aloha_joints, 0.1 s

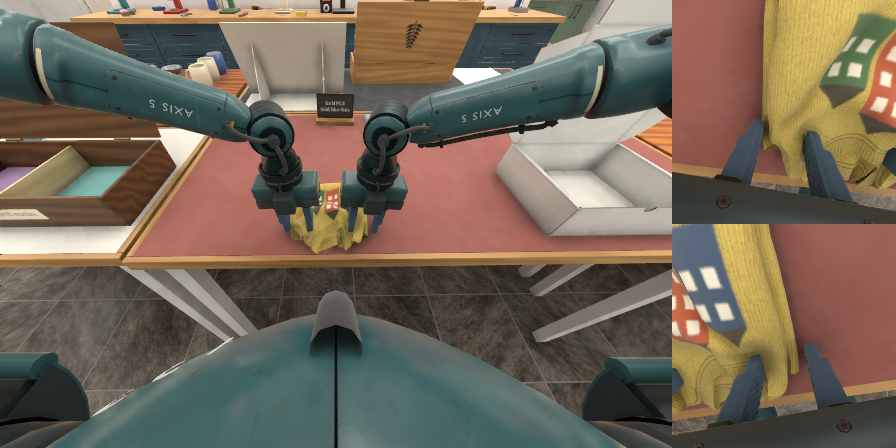R joints 113 24 -117 106 -71 64 -107, 416 -57 24, -1 8 -100, -1 -100 -8, 38. L joints 118 25 -124 108 -68 60 -110, 418 79 24, 0 -7 -100, 0 -100 7, 38. Torso joints 257. Base. Head 0 49. Camera 107 0 382, 66 0 -75, 0 -100 0
[2.066, 0.434, -2.167, 1.883, -1.192, 1.039, -1.925, 0.35, 1.971, 0.416, -2.047, 1.846, -1.240, 1.120, -1.863, 0.35, 0.257, 0.000, 0.000, 0.000, 0.000, 0.851]

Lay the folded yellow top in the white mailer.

[2.063, 0.433, -2.169, 1.883, -1.196, 1.035, -1.922, 0.35, 1.967, 0.413, -2.050, 1.841, -1.245, 1.117, -1.864, 0.35, 0.257, 0.000, 0.000, 0.000, 0.000, 0.851]
